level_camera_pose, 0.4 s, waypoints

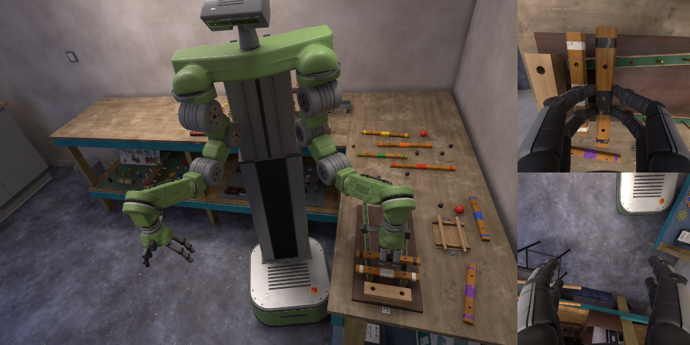R -428 810 619, 0 100 0, 100 0 2, 126, tips 18 -74 147, 18 74 147, -18 74 147, -18 -74 147. L 274 875 589, 0 100 0, 28 0 96, 18, tips 18 18 146, 18 -17 146, -18 -17 146, -18 18 146. Base. Camera 955, -10 62 78, 99 15 0
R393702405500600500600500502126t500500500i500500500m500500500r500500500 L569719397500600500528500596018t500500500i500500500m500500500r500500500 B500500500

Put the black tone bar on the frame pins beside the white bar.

L568723397500600500528500596004t500487495i500519492m500518493r500481492
